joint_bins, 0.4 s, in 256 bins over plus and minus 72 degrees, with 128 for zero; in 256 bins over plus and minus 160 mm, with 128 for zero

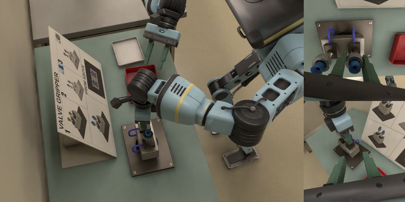R joints 94 10 -47 119 -135 88 30, 499 70 244, 52 64 -56, 77 -64 0, 38. L joints -41 144 75 86 -76 86 29, 577 211 147, 1 0 -100, -34 -94 0, 32. Torso joints 354. Base. Camera 729 820 1284, -15 -50 -85, -95 30 -1

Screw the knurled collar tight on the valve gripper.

128 128 128 128 128 128 128 88 124 127 134 128 125 132 38 0 128 128 128 128
